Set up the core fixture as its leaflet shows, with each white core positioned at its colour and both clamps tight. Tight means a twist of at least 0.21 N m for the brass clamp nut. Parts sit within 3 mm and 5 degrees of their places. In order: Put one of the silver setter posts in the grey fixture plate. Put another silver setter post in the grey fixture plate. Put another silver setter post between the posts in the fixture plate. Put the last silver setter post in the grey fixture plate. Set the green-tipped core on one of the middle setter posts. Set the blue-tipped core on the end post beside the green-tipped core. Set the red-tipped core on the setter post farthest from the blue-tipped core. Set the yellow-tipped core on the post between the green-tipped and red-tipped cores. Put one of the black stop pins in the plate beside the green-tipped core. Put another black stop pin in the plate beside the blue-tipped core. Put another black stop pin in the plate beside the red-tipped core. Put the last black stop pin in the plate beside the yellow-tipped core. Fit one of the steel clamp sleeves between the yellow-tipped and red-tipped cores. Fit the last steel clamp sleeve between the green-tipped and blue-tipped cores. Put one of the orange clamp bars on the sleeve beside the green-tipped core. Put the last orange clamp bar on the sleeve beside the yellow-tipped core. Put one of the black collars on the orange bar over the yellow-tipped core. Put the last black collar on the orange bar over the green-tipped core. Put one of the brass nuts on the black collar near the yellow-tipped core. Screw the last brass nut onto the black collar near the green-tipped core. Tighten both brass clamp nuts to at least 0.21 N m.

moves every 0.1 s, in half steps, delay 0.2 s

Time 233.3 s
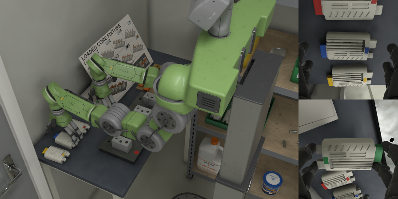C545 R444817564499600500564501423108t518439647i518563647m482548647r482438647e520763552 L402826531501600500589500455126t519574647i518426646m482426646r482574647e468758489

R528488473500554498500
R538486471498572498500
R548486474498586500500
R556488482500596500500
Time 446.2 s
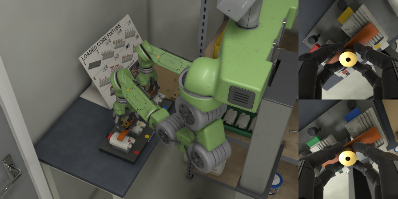C545 R495809574500600500578500563015t519484646i518515647m482516646r482485647e564753542 L472809529501600500592500540016t519516647i518484647m482484646r482516647e519750469

R502500498500400500500 L502500498502402500500
R500498498500428500500 L502500498500428500500
R502498498500458500500 L502498498500460500500
R502498498500482500500 L500496498500484500500
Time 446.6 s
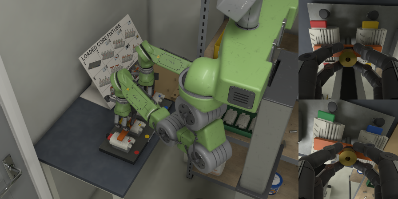C545 R494809574500600500517500599015t519484646i518515647m482516646r482485647e564753542 L472809529500600500545500589016t519516647i518484647m482484646r482516647e519748468

hold
hold
Ri500499500r500501500 Li500501500r500499500
R502500498500502500500t500504500i500495500m500495500r500505500 Lt500495500i500506500m500505500r500495500
R502500498500506500500
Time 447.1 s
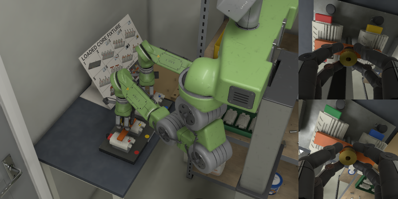C545 R495809574501600500498500600015t519484646i518515647m482516646r482485647e564752542 L472809529501600500528500596016t519516647i518484647m482484646r482516647e519747468

R500498498500510500500t500504500i500495500m500495500r500506500 L502500498500504500500t500495500i500506500m500505500r500495500
R500498498500514500500t500499500i500499500m500495500r500506500 L502500498500506500500t500495500i500506500m500505500r500499500
R500498498500526500500t500499500m500498500r500506499 L502500498500510500500t500497499i500505498m500504499r500495498
R502498500500540500500t500501500i500497499m500498499r500503499 L502500498500514500500t500493496i500513493m500512494r500487494
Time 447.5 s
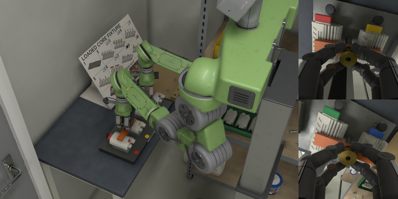C545 R495809574501600500503500600008t519488647i518512647m482512647r482489647e564752542 L472809529501600500530500595006t519511647i518489647m482488647r482512647e519747468

R502498500500558500500t500508497i500488495m500490495r500511494 L502500498500526500500t500490495i500517491m500516492r500482492
R500500500502578500500t500514494i500480491m500482491r500519490 L502498500502540500500i500515492
R500498498502592500500t500516492i500477488m500479489r500523487 L502496500502558500500m500513494r500487494
R500496498502602500500t500512495i500482491m500483492r500519490 L500496500500576500500t499493496r500487494
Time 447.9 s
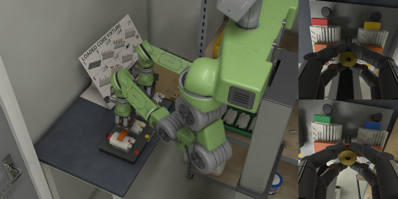C545 R495809574501600499537500593003t519489646i518509646m482508645r482493646e564753542 L472809529501600500544500590000t519508645i518493645m482492645r482508645e519748468

R500496500500608500500t499512494i500480489m500482490r500520489e496508501 L500496500500594500500t499491496i500516492m500515493r500485493e498520502
R500496500500608500500 L502496500502602500500t499490495i500518491m500517491r500483491
R500496500500606500500t499512494i500479489m500481490r500521489 L502496500502606500500t499489494i500520489m500519490r500481490
R500496500502606500500 L502496500500608500500
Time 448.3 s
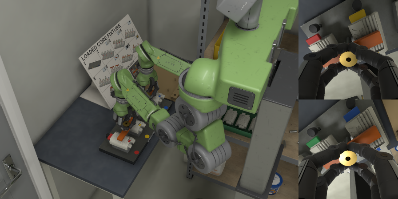C545 R495809574501600500585500552000t519492645i518507646m482506645r482494646e564756542 L472809529501600500581500559000t519506645i518493645m482492645r482508645e519750468

R500496500502608500500 L502496500500608500500t499489494i500521489m500519490r500480490
R500496500502608500500 L502496498500606500500
R500496500500608500500 L502496498502606500500
R502496500500606500500 L502496498500608500500
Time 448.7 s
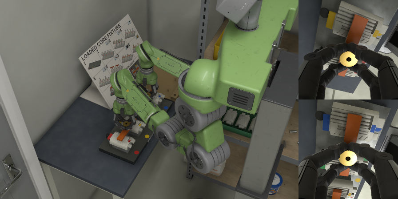C545 R495809574500600500595500468000t519493645i518507645m482506645r482494646e564760542 L471809529500600500597500476000t520504643i518495645m482493645r482507645e519753469

R502496500500608500500 L502496498500608500500
R502496500500608500500 L502496498500608500500
R502496502500608498500 L503496496500606500500
R502496502502608498500 L503496496500606500500
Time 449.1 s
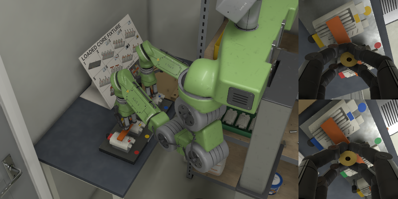C545 R494809574500600499545499410000t520493645i518507645m482506645r482494646e563764543 L472810529500600500552500415000t520502643i518495645m482494645r482507645e519756469

R502496502502606498500 L501496496500606500500
R502496500500606500500 L501496496500608500500
R502496500500608500500 L501496496500608500500
R502496500500608500500 L501496496500606500500
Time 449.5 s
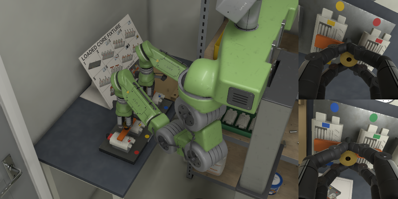C545 R494809574500600500469500405000t520494644i518506645m482506645r482495645e562767543 L472810529500600500477500403000t520502643i518495645m482493645r482507645e519759469

R502496500500608498500e496504501 L498496498500606500500
R504496501500608498500 L498496498500608500500
R504496501500608498500e498496502 L498496498500608500500
R502498500500608500500e500494500 L498496498500606500500
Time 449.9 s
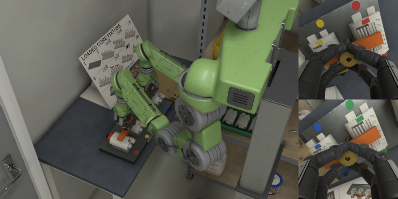C545 R494810574500600499416500446000t520496643i518505645m482506645r482495645e561770543 L472810529500600500421500439000t520502643i518495645m482494645r482507645e518762469

R502496498500606500500 L498496498500606500500
R504496499500606500500 L498496500500606502500
R502498498500608500500e498500502 L498496500500608502500
R502496498500608500500 L500496500500606500500
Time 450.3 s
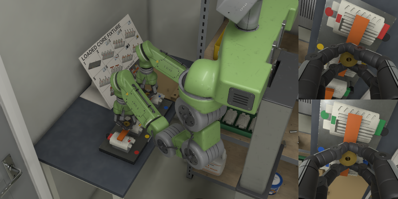C545 R494810574500600500405500530000t520497643i518505645m482506645r482495645e561770543 L472810529501600500402501522000t520502642i518495645m482493645r482507645e518765470

R502496498500608500500 L500496500500606500500
R502498498500602500500 L500496500502606500500
R502496498500582500500 L500496500502608500500
R502496498500558500500 L500496500500604500500
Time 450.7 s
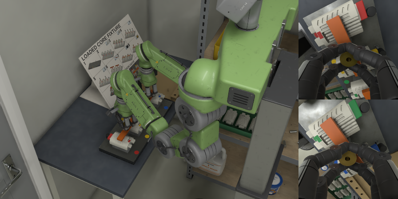C545 R494810574500600500445500584000t520497643i518505645m482506645r482495646e561772544 L472810529501600500438501578000t520502642i518495645m482493645r482506645e517768470

R500496498500532500500 L500496502500582502500
Rt499504499i500487494m500487494r500515493 L500496502502558500500
L500496500502530500500
Re498496502 Le497508506
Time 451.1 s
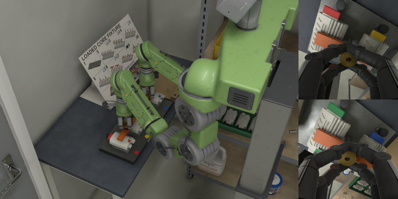C545 R495810574501600500488500599000t520497643i518505645m482506645r482495646e560773544 L472810529500600499509501600000t520501642i518495645m482493645r482506645e517770471

Rt498507497i500484492m500484493r500518491 L502496502
Rt498508496i500482490m500481491r500520489 L502496502500500500500
Rt498510495i500480489m500479489r500523488
hold
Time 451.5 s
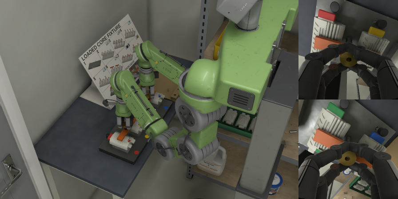C545 R495810574501600500488500599000t520496644i518505645m482506645r482494646e560773544 L472810529500600500518500598000t520501642i518495645m482493645r482507645e517771471

Rt499509495r500522488 Lt499493497i500519490
R501498496500496502500t499503498i500487493m500487493r500515492 L502496502502496500500t499498499i500512493m500512494r500487493
R501498496500494502500t499494501i500500498m500500498r500501497 L502496502502494500500t499507502i500499499m500501499r500499499
R501498496500488500500t499487503i500510501m500509501r500492500 L502496500500488500500t499513504i500491502m500492502r500508502
R500498498500480500500t499487503i500511501m500510501r500490500 L502496500500478500500t499514504i500490502m500492502r500509502
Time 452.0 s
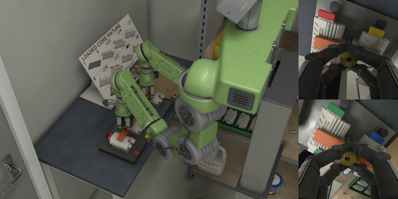C545 R495810574500600500487500599000t520498643i518505645m482506645r482494646e560773544 L472810529500600500517500599000t520502643i518495645m482493645r482507645e517771471

R500498498500462500500t498487503i500511501m500510502r500490501 L502498500500460500500t498512503i500490501m500492501r500509501
R503498496500440500500i500506501m500505501r500493501 L500500498500440500500t499505501i500492501m500494501r500507501
R503498496500414500500t499499501i500501501m500501501r500497501 L501500496500414500500t499500500i500497500m500498500r500502500
R502500498498394500500t500502500i500499500m500499500r500501500 L502498498500392500500t500498500i500501500m500501500r500499500
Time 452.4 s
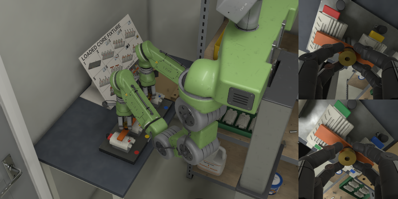C545 R494809574500600500467500594017t519483647i518516646m482516646r482484646e560773544 L472809529500600500496500600016t519517647i518484647m482484647r482516647e516770471

R502498498500382502500 L502498498500382500500
R502498498500380502500 L502500498500380502500e502490498
R502498498500380500500 L502500498500380500500
R500498500500382500500 L502498500500382500500
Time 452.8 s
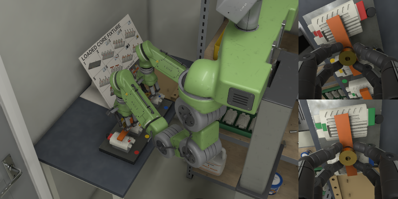C545 R494809574500600500416500554017t518484647i518516647m482516647r482483647e561770543 L472809529501600500435500576016t518516647i518483647m482484647r482516647e517767471

R500500498500382500500 L500500498500382500500
R500498498500382500500 L500498498500382500500
R502500498500382500500 L501498496500382500500
R502498498500382502500 L503498496500382500500e500490500
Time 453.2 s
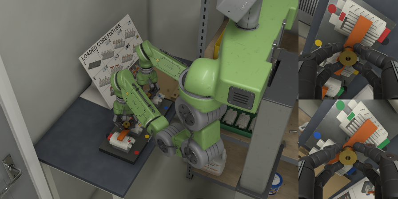C545 R494809574500600500405500470016t518484647i518516646m482516647r482484646e562766543 L472810529500600500400500499015t518515647i518484647m482484647r482516647e518765470

R502498498500382502500 L502500498500382500500
R502498498500380500500 L500498500500380500500
R502500498500380500500 L502500498500380500500
R500498498500382500500 L502498498500382500500
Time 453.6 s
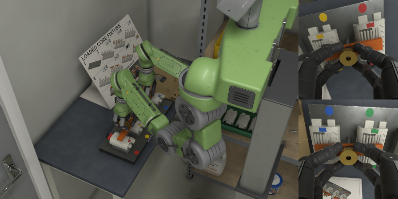C545 R494809574500600500461500408016t518484647i518516646m482516647r482484646e563762543 L472809529500600500435500424015t518515647i518484647m482484647r482516647e518762469

R500498498500382502500 L502498498500382500500
R502498498500382502500 L500498498500380500500
R502498498500382502500 L502498498500382500500
R502498498502380500500e500492500 L502498498500382500500e500488498
